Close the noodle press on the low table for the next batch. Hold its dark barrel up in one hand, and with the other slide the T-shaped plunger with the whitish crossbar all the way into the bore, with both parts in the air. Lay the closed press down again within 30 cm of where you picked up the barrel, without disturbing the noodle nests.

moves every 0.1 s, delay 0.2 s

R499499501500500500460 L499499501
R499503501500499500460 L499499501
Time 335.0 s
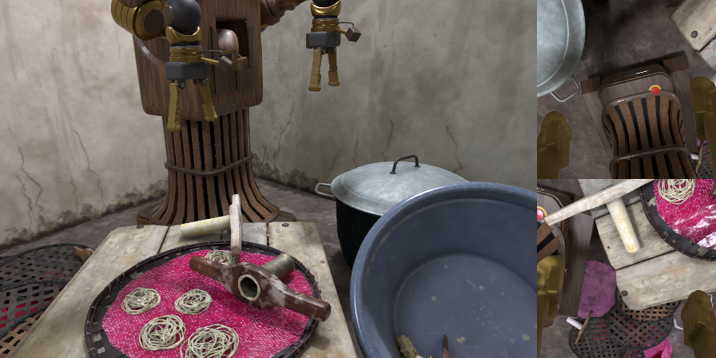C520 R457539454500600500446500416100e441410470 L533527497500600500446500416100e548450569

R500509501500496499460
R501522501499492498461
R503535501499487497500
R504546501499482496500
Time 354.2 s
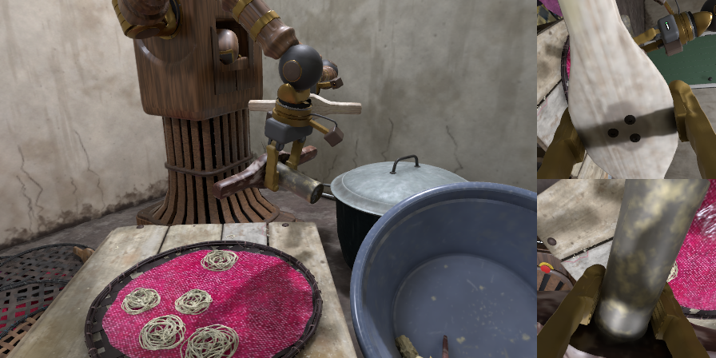C520 R502561423483597518432502427035e459457441 L519538489482528406499404472068e548526614

R508492523500525501500
R507492523500525502500
R508492523501524502500
R508493523501524502500
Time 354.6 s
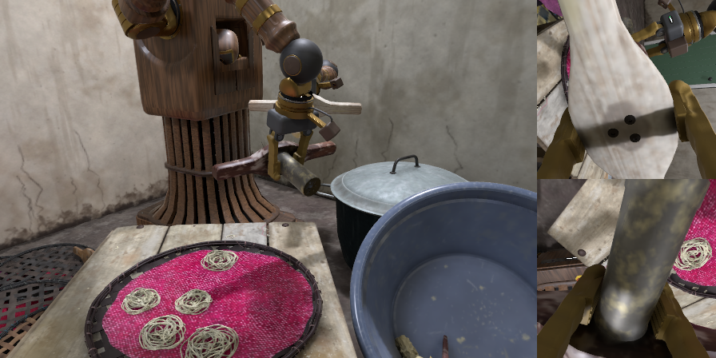C520 R505559430487597522413500450035e460452443 L519538489482528406499404472068e547526614

R508493522500524501500
R507494523500525502500
R508493523500525502500
R507494523501525502500
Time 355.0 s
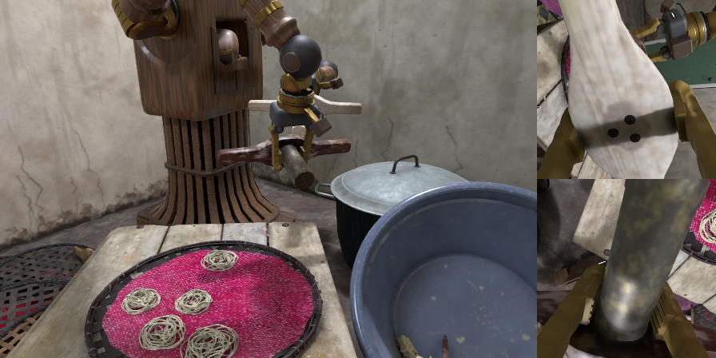C520 R507557437492596526403498477035e461449446 L519538488482528406499404472068e547526614

R507494522501524501500e509501506
R506494522501520501500e509502505
R505494520500516501500e509501506
R504494516500510501500
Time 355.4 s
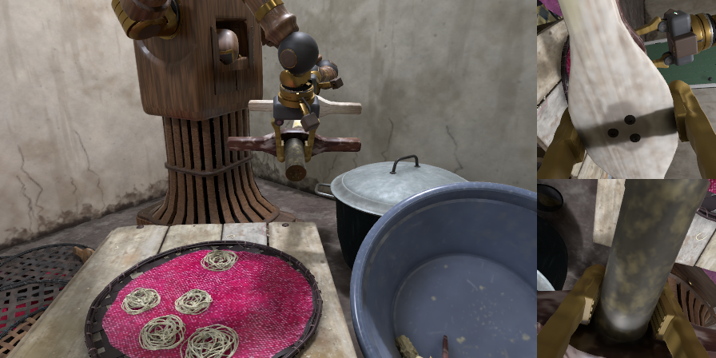C520 R510556445498596528400496506035e463444449 L519538489482528406499404472068e547526614

R503496512
hold
hold
hold
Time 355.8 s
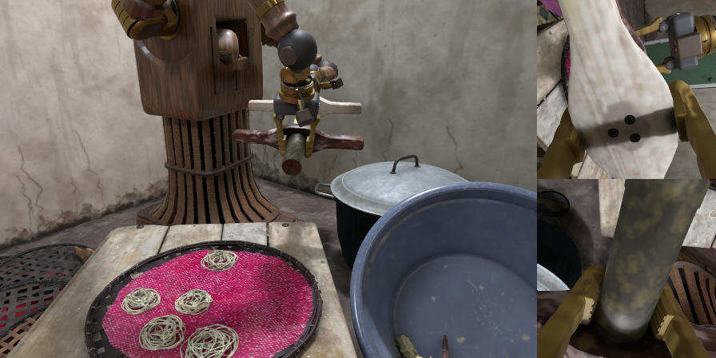C520 R511555450500596528402495517035e464442452 L519538489482528406499404472068e547526614

hold
L498499499
L498500498500500501500
L498500496
L498501496
L497501496500500501500
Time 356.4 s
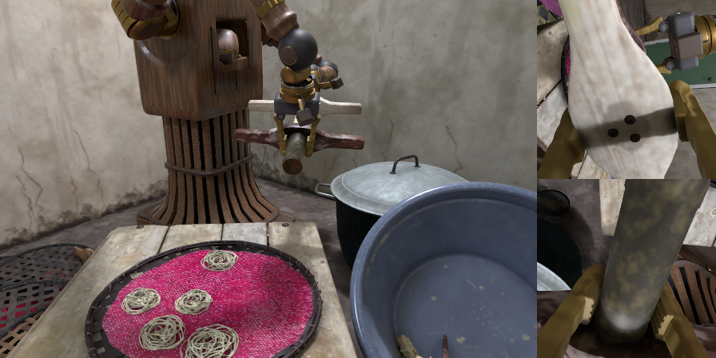C520 R512555450500596528402495517035e464442452 L519538488482528406500404472068e547526613

L497501496
L497501495
L497501495
L497501494
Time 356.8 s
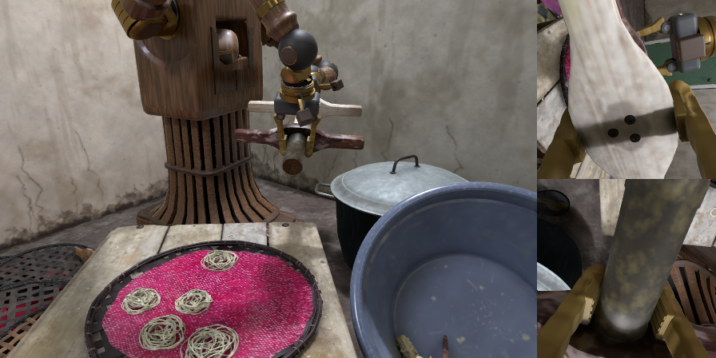C520 R512555450500596528402495517035e464442452 L519539486482528406501404472068e547526612

L497500494
L497500494
L497500494
L497501494
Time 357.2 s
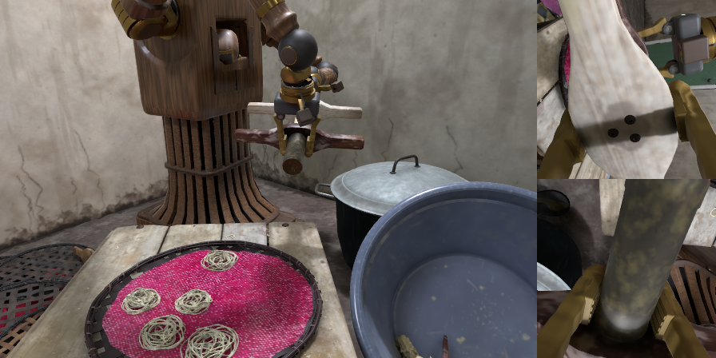C520 R512555450500596528402495517035e464442452 L518540484482528406501404472068e547527610

L496501494
L496501494
L496501494
L497501495
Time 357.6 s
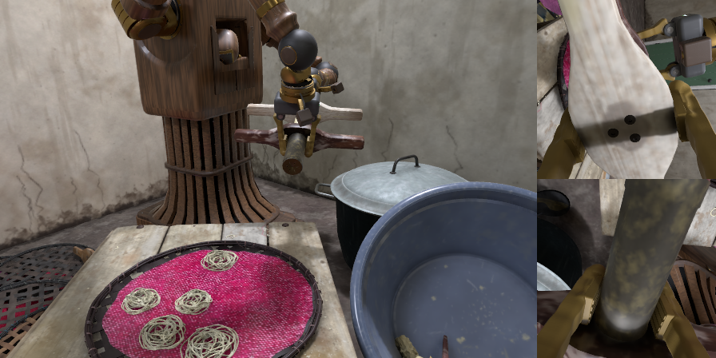C520 R512555450500596528402495517035e464442452 L518540482482528406501404472068e547527607

hold
hold
hold
L498500497
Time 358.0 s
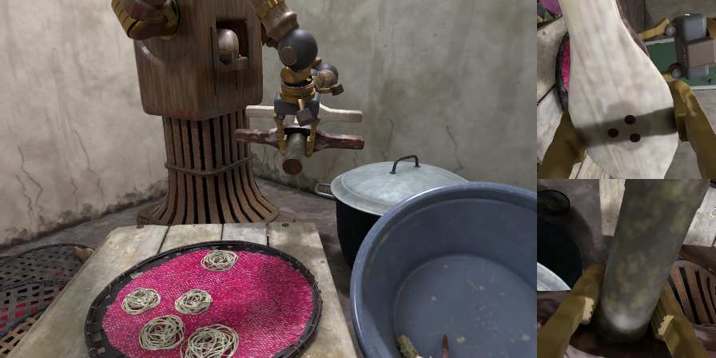C520 R512555450500596528402495517035e464442452 L517541480482528406501404472068e546528605

L496501492
L495503486
L494505481e495503478
L493505478499500500500
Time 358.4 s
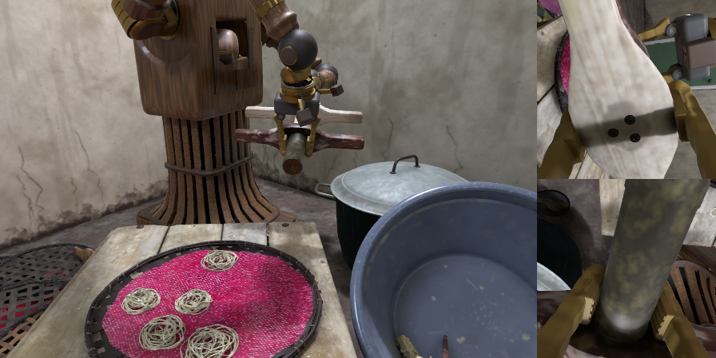C520 R512555450500596528402495517035e464442452 L517541478482528406501404472068e546528604

L493506477
L493505477
L493506478
L494504481
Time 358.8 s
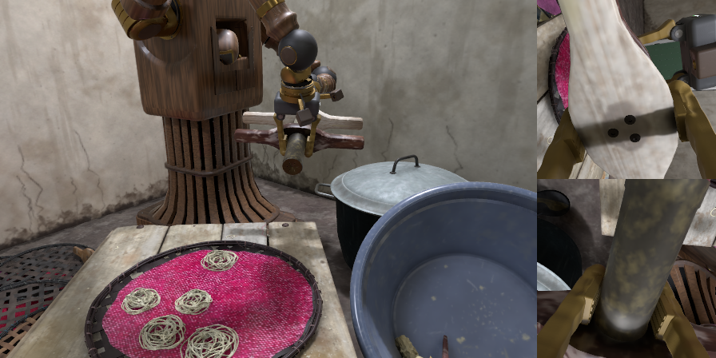C520 R512555450500596528402495517035e464442452 L516544470482527405501404472068e543530597

L495503486
L496502491
L496501494
hold
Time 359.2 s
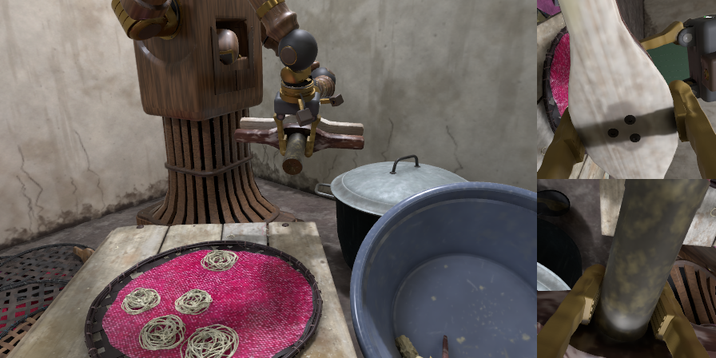C520 R512555450500596528402495517035e464442452 L514545464482527405501404473068e542531590

hold
R499497503
hold
hold
L497500499500500500520
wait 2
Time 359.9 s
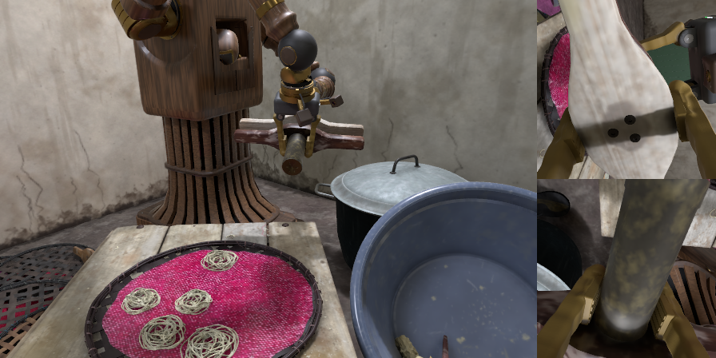C520 R511555450500596528402495517035e464442452 L514546463482527405501404473068e541531589

hold
L499499504
L500498509
R497498498 L502495518
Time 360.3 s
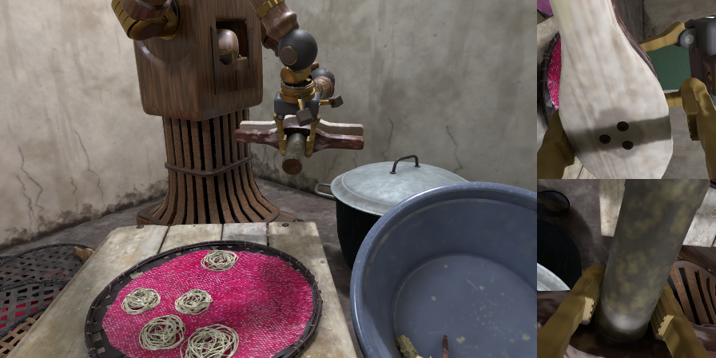C520 R511555450500596528402495517035e464442452 L514546462482527405501404473088e541531588

R495499494 L504492528
R490503490500503500500 L506490534
R486508490498509501500 L506489535
R482514493497515502500 L505491531e511491525
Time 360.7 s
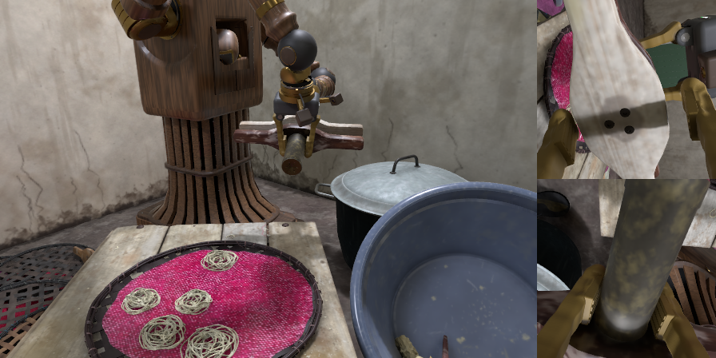C520 R511555450500596528402495517035e464442452 L515545467482527405501404473088e542531593

R479518498496519502500 L504493523e508492518
R479520502496522503500 L501496515e506494510
R479522504495523503500 Le505495503
R481524505495524503500
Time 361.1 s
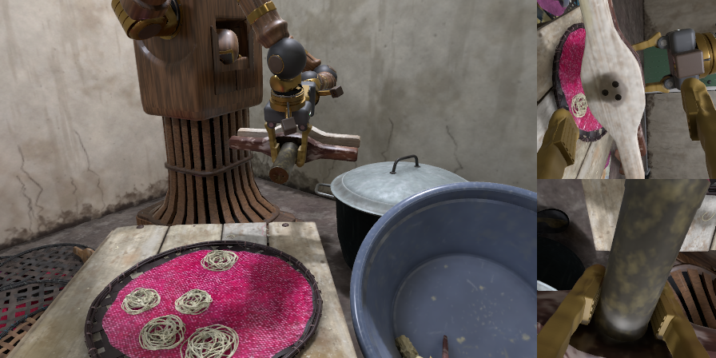C520 R506560447502597525405494531035e463442451 L517542477482527405501404473088e545529603

R482525506495524503500 L499499501
R483526506495524503500
R485526507495523503500
R486527506495523503500
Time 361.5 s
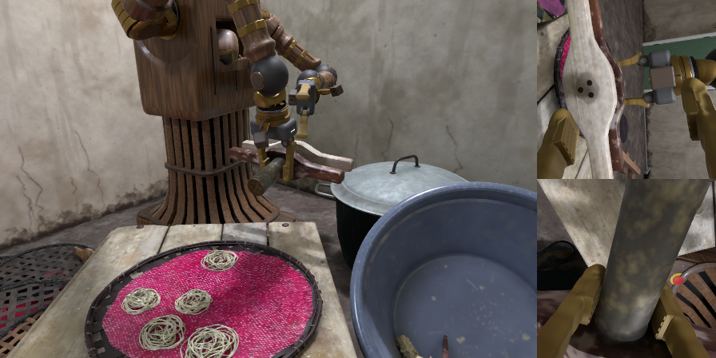C520 R500568448504598517418494556035e466444452 L517541479482527405501404473088e545529605

R488527506495523503500
R489528505495524503500
R490529505495524503500
R492529504495524503500
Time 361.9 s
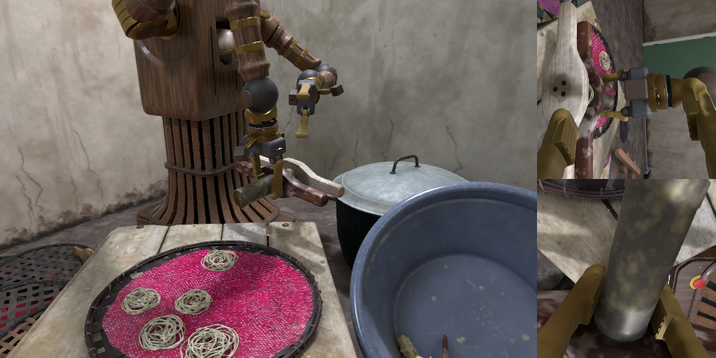C520 R495578449504599510436495577035e472450455 L517541479482527405501404473088e545529605

R494529503495524503500
R495527503496520502500
R497524502497514501500
R497519502498507500500
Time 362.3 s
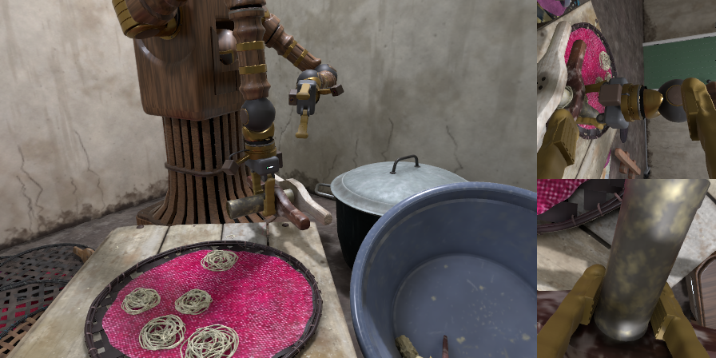C520 R493589450502600503461498592035e479458458 L517541479482527405501404473088e545529605

R499512501
R499506501
hold
hold
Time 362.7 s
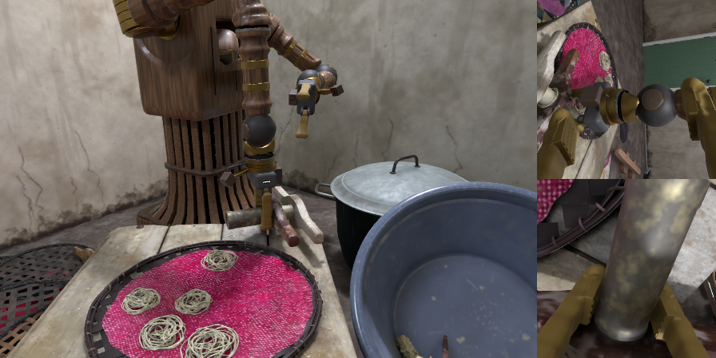C520 R492597451500600499473501596035e482466459 L517541479482527405501404473088e545529605

hold
R499499500
R499501500
R499503499500501499500
R499505499
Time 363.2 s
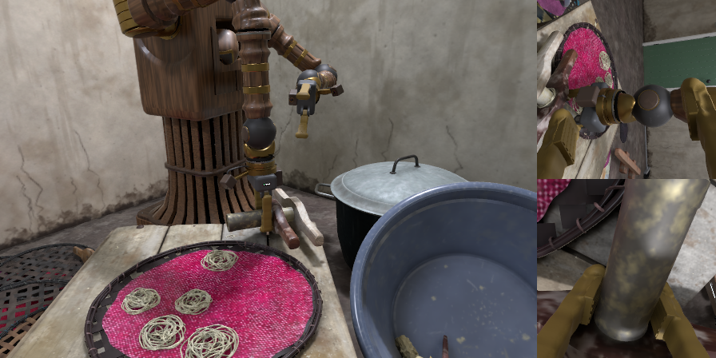C520 R492598451501600499473501596035e482467459 L517541479482527405501404473088e545529605

R499506499
R499506499500500498500
R499504500
R499502500
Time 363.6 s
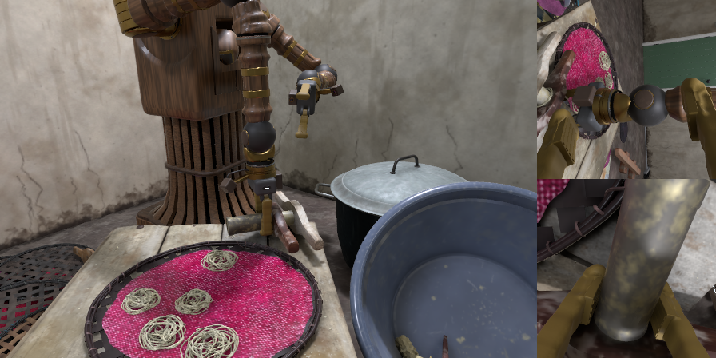C520 R492600451501600499474501596035e482469459 L517541479482527405501404473088e545529605

hold
hold
hold
R499497501500500499500
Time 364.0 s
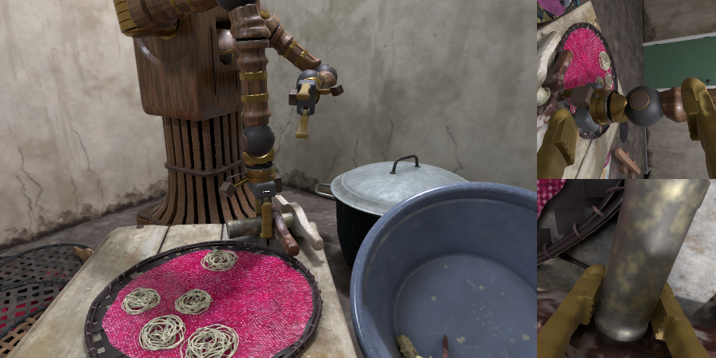C520 R492602450502600500473501596035e481470457 L517541479482527405501404473088e545529605

hold
hold
hold
R499499501500500500515
hold
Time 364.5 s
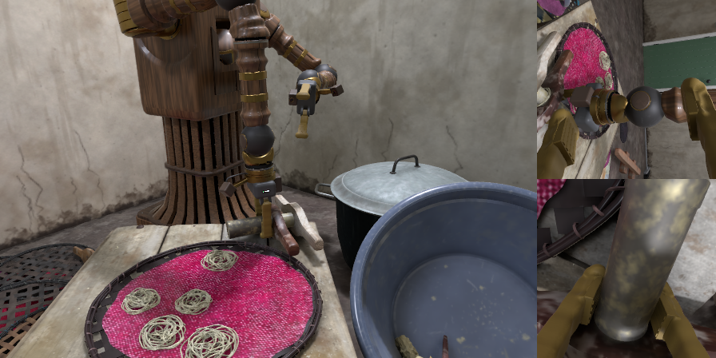C520 R492602450503600500473501596035e480470457 L517541479482527405501404473088e545529605

hold
hold
R498497500
R496492499500500501500
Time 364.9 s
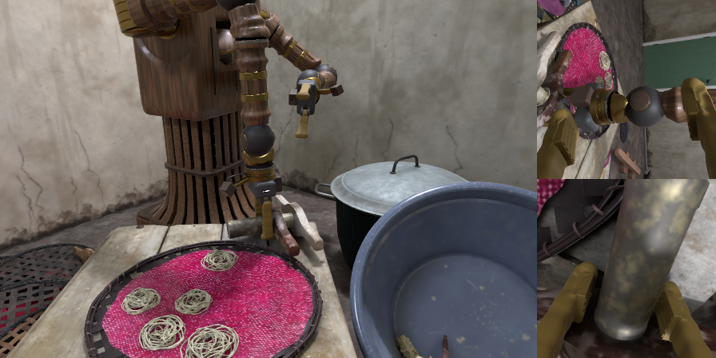C520 R492601451503600500473501596050e480470457 L517541479482527405501404473088e545529605

R494481498
R492465498
R492452498
R492447499500500501500
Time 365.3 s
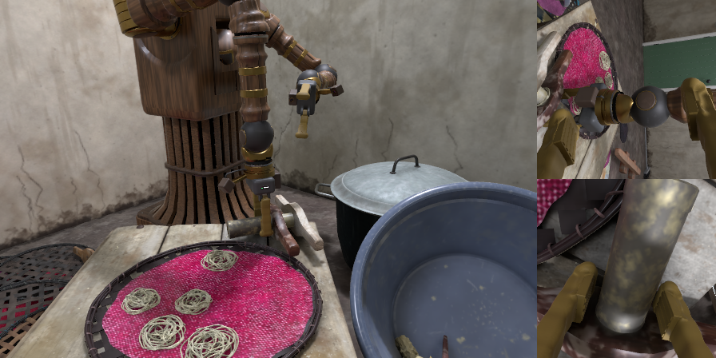C520 R491598450502600500473501596050e480468457 L517541479482527405501404473088e545529605

R494452500
R495464500
R496476500
hold
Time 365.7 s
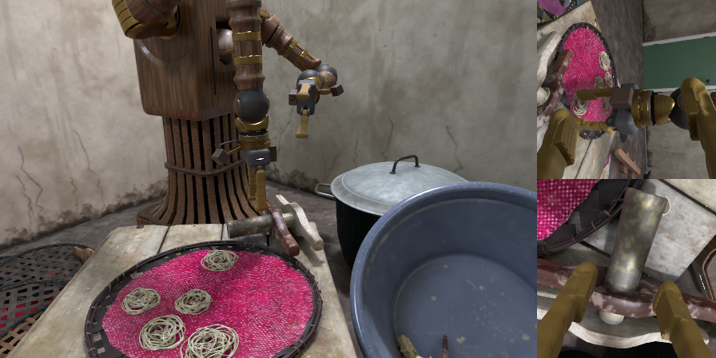C520 R489582450501600500473501596050e477452459 L517541479482527405501404473088e545529605

hold
hold
hold
hold
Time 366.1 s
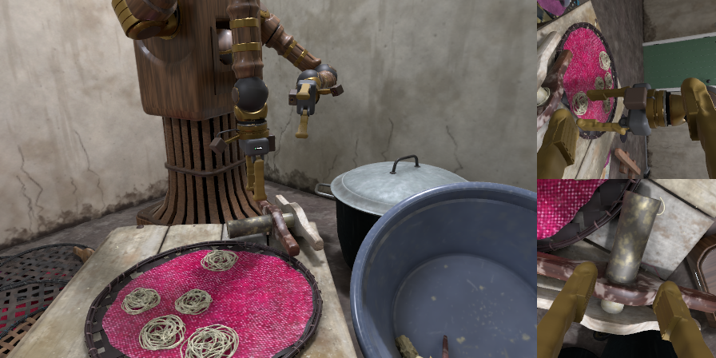C520 R489577450501600500473500596050e476447461 L517541479482527405501404473088e545529605

hold
hold
hold
hold
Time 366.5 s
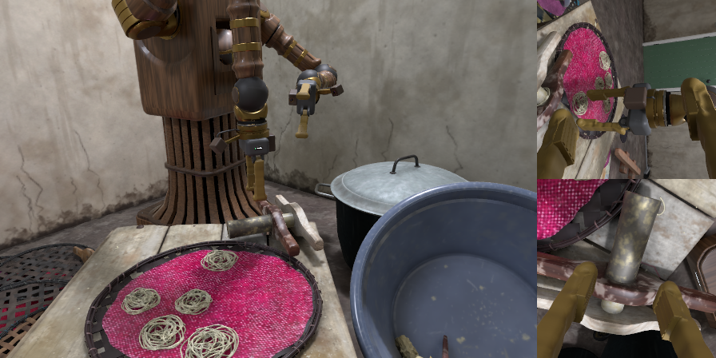C520 R489577449501600500473500596050e476447461 L517541479482527405501404473088e545529605

hold
hold
hold
hold
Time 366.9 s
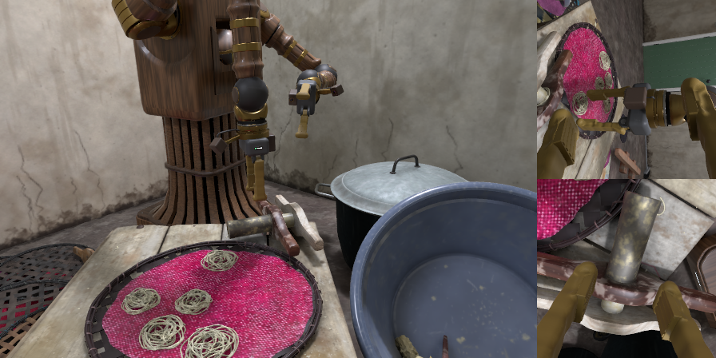C520 R489577449501600500473500596050e476447461 L517541479482527405501404473088e545529605

done
